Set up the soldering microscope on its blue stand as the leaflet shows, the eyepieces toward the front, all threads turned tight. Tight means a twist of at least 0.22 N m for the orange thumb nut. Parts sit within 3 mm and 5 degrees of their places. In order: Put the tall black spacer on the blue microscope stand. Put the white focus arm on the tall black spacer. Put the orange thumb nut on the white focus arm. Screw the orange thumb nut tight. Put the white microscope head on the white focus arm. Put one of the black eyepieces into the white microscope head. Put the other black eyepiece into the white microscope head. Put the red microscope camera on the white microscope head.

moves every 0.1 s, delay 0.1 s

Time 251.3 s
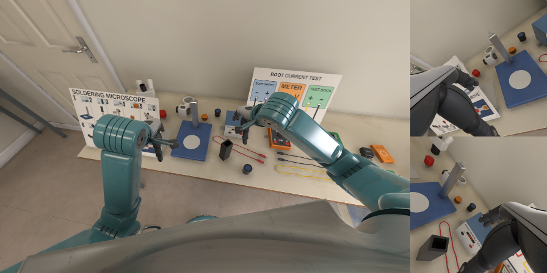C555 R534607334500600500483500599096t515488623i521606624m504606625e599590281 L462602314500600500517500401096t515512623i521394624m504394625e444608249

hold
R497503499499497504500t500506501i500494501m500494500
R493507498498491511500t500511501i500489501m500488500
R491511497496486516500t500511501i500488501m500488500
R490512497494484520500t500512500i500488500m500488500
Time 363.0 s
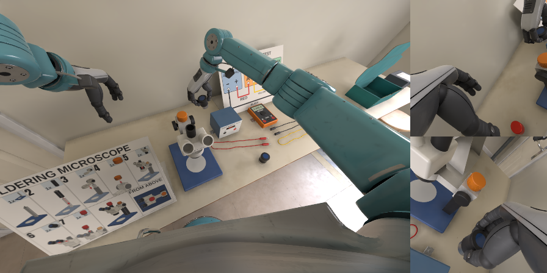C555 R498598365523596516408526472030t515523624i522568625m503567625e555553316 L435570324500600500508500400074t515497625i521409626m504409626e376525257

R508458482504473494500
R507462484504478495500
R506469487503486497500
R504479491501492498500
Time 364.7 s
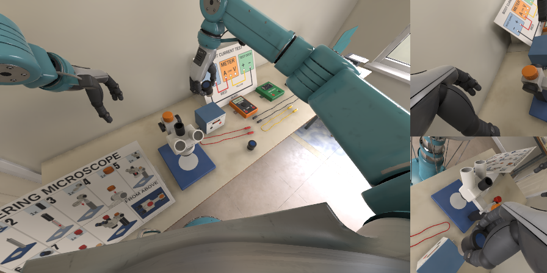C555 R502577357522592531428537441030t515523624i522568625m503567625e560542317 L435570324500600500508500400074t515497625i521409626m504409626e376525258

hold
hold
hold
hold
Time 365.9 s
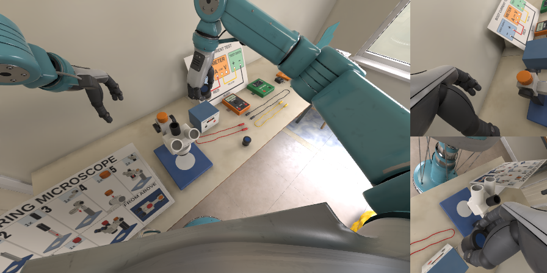C555 R500574345517590541442542430030t515523624i522568625m503567625e562543317 L435570324500600500508500400074t515497625i521409626m504409626e376525258

R493487448508471498500i498487496m501492497e507486500
R493491447508470499500e505484500
R493495448508470500500e502487500
R494500448508470501500e499494500
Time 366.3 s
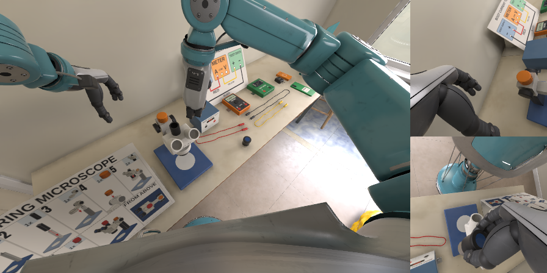C555 R496569324499583556475554419030t515523624i520568625m504567625e566537317 L435570324500600500508500400074t515497625i521409626m504409626e376525258

R494504447508470502500
R493508448508470502500
R491511451507471503500
R488517463505475503500
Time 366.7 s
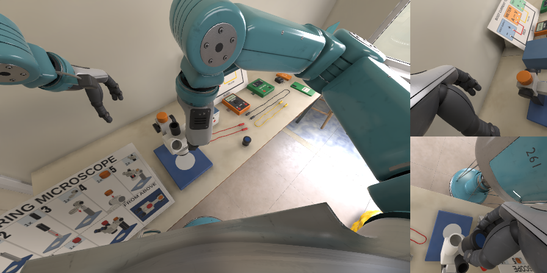C555 R492570303472575559508564423030t515523624i520568625m504567625e564536317 L435569324500600500508500400074t515497625i521409626m504409626e376525258

R487521477504481503500
R488520493502487502500
R491515504501493502500
R495508506
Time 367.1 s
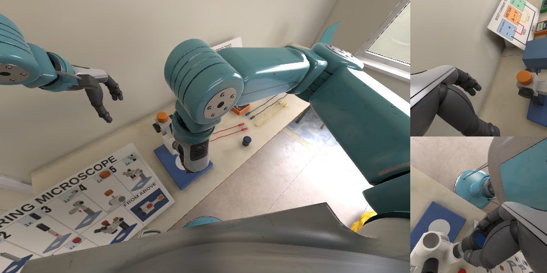C555 R487578295455571554524568431030t515523624i520568625m504567625e559541317 L435569324500600500508500400074t515497625i521409626m504409626e376525258

hold
R500500500
hold
R500500500
R499501501
R498503502
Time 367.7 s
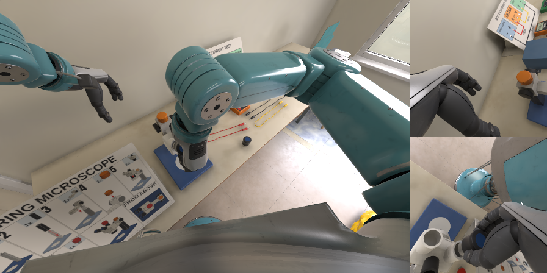C555 R486579296454570554524568431030t515523624i520568625m504567625e560543317 L435569324500600500508500400074t515497625i521409626m504409626e376525257

R498504503
R498504503
R498503502
R497503502
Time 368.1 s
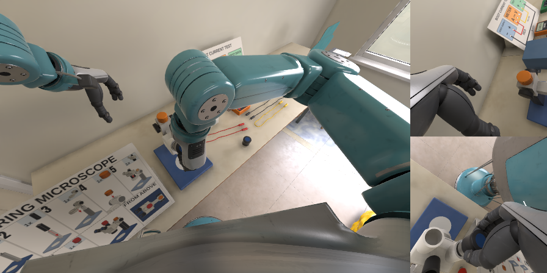C555 R485581297454570554524568431030t515523624i520568625m504567625e560544317 L435569324500600500508500400074t515497625i521409626m504409626e376525257

R497504503
R497504504
R498504503
R498504503
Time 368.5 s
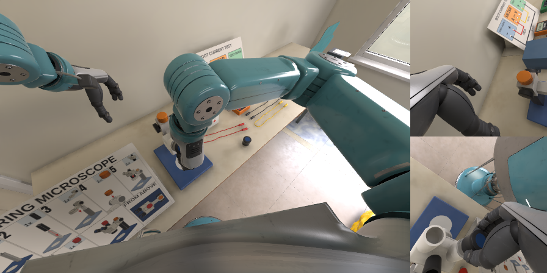C555 R484582298454570554524568431030t515523624i520568625m504567625e559545317 L435569324500600500508500400074t515497625i521409626m504409626e376525257

R497504503
R497504503
R497504503
R498503503
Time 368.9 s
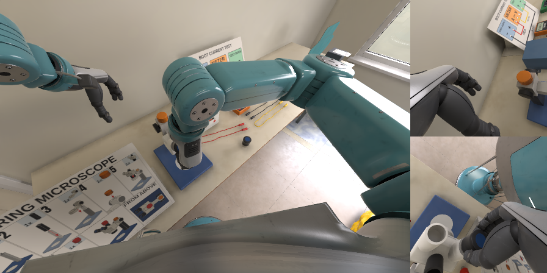C555 R483584300454570554524568431030t515523624i520568625m504567625e559546317 L435569324500600500508500400074t515497625i521409626m504409626e376525257

Rt500520495
hold
hold
Rt500511498i500493498m500496498
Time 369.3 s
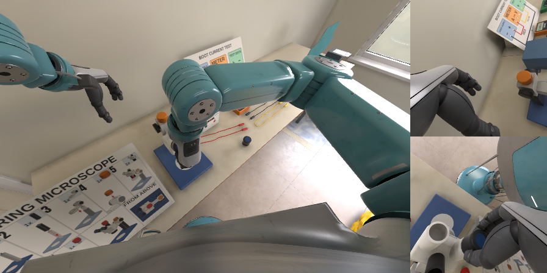C555 R482585300454570554524568431030t515522624i520568625m504567625e559546317 L435569324500600500508500400074t515497625i521409626m504409626e376525257

R501499499t501500500i500501500m500499500
Rt501499500m500501500
R501498499t501499500i500502500m500502500
R502497498t500498500i500502500m500502500
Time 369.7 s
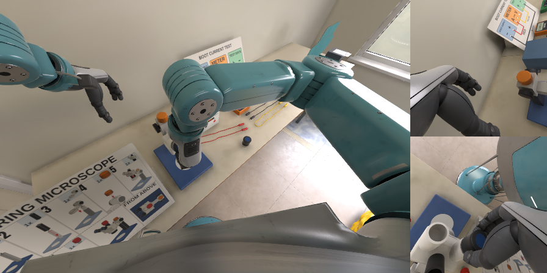C555 R483585300454570554524568431033t515521624i520569625m504568625e559546317 L435569324500600500508500400074t515497625i521409626m504409626e376525257

R503494496t500498500i500502500m500503500
R506490492t500492500i500509500m500510500
R511486489t500489500i500512500m500513500
R522485490498502497500t500492500
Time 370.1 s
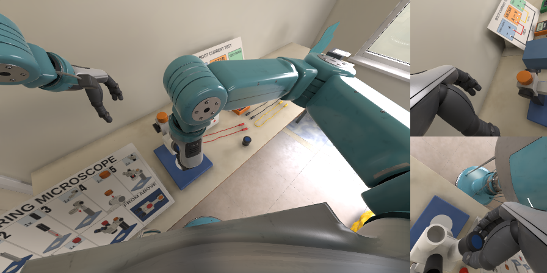C555 R484582298454570554523568431040t515518624i520573625m504573626e559545317 L435569324500600500508500400074t515497625i521409626m504409626e376525257

R531488496495504495500
R537502510492506494500
R538516522491507494500i501501500
R538524529490508493500
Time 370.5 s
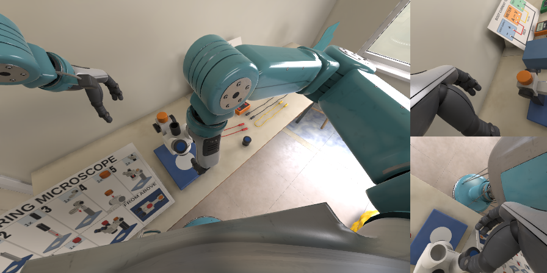C555 R496579297460576552523563426058t515510624i520583625m504583626e568543317 L435569324500600500508500400074t515497625i521409626m504409626e376525258

R537526531489509492500
R536526531488509492500
R536527531488509493500
R535527531488509494500
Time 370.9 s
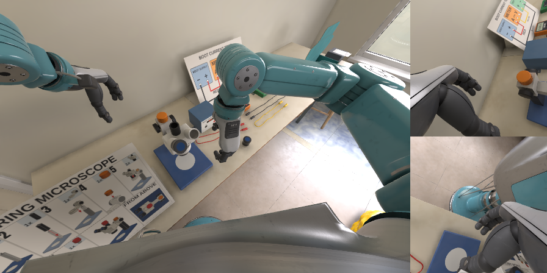C555 R512590309474587543520548414059t515510624i521584625m504583626e584549313 L435569324500600500508500400074t515497625i521409626m504409626e376525257

R535527532489509494500
R535527532488509494500
R535528532488510494500e508505495
R535528531488509494500e503504497
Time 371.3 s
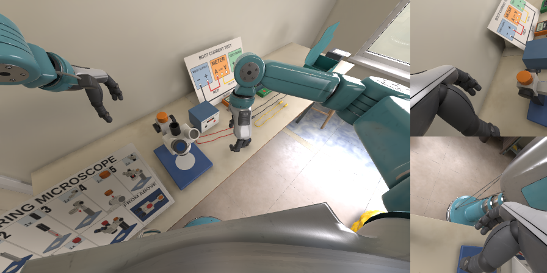C555 R527601322486595529511530405059t515510624i521584625m504583626e592553308 L435569324500600500508500400074t515497625i521409626m504409626e376525257

R535529531489509495500
R534530530489508496500
R533532530489508497500
R527533525490507497500
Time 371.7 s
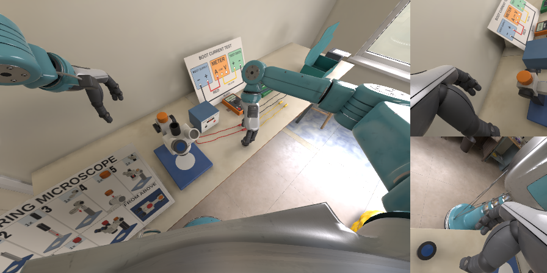C555 R540612333495599515501515401059t515510624i521584625m504583626e592556308 L435570324500600500508500400074t515497625i521409626m504409626e376525258

R521532519493506497500
R511528511496503498500
R504521505498502499500
R500512501
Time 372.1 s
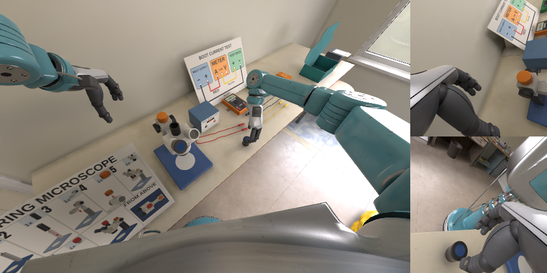C555 R551625342499600501492501400059t515510624i521584625m504583626e584561309 L435570324500600500508500400074t515497625i521409626m504409626e376525258

hold
hold
hold
hold
